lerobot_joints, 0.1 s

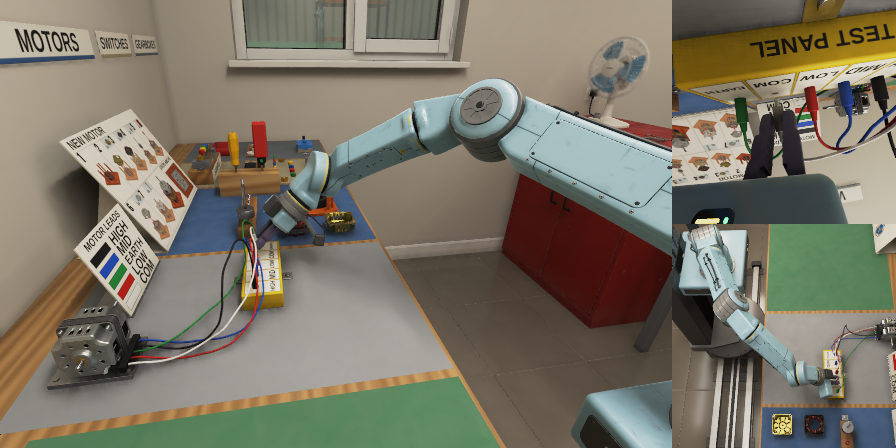R joints 71 71 35 59 6 45 -97, 575 -536 869, 72 12 -69, -17 99 0, 10. Torso joints 523. Camera 537 134 1231, -16 -88 -44, -98 18 1
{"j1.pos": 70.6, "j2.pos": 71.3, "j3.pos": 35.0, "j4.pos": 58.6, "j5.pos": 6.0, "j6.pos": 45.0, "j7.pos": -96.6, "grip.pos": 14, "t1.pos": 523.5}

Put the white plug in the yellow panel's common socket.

{"j1.pos": 70.6, "j2.pos": 71.9, "j3.pos": 35.1, "j4.pos": 58.5, "j5.pos": 6.0, "j6.pos": 44.7, "j7.pos": -96.8, "grip.pos": 0, "t1.pos": 523.4}
